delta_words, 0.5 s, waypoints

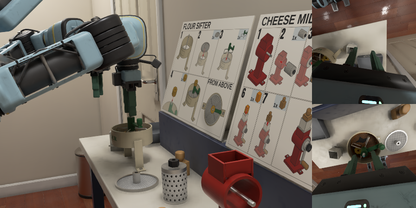R -87 226 1123, 0 100 1, 32 1 -95, 42. L -209 201 1327, -1 100 0, 10 0 100, 39. Base. Camera 388, -1 19 98, 100 5 0

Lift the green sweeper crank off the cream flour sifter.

R right 1 down 22 tipaway 0 L right 0 B500500500
